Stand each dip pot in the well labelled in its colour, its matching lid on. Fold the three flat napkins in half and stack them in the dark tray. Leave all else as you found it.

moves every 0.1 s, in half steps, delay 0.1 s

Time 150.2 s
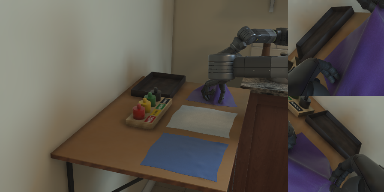C521 R603636675499600501402499521000t515542622i524556624m506556624r490543556l478542551e693597713 L588656634500600500582500442045t515483624i524423626m506423625r490460566l479461560e574591549

L504498502t500498500
L504500500t500495500i500506500m500504500
L506500500m500504500
L504500500t500496500i500506500m500504500
L504498502t500496500m500504500
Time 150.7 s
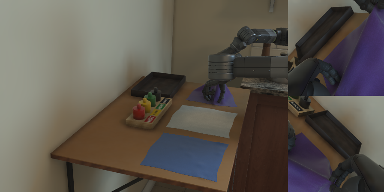C521 R603636675499600501402499521000t515542622i524556624m506556624r490543556l478542551e693597713 L589656635500600500582500443033t515477624i524430626m506428625r490460566l479461560e574591550

L504500502t501493499i499505499r500500499l500500499
Lt501484496i499509498m500507498r500500497l500500497
Lt501481495i499510497m500509497l501500497
Lt501489497i500507498m500506498r500500497
Lt500494498i500504499m500504499r500500497l501499498
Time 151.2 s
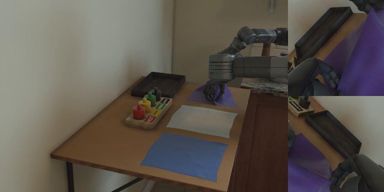C521 R603636675499600501402499521000t515542622i524556624m506556624r490543556l478542551e693597713 L589656635500600500582500443005t516459620i523441623m506438623r490460563l479461557e574592550

Lt500501501i500501501m500501501l500500498
Lt500495499i499504500m500504500r500500497l500500498
Lr500500497l500500498
Lt501492497i499507498m500506498l500499498
Lt501494498i500505499m500504499r500499497l500499498
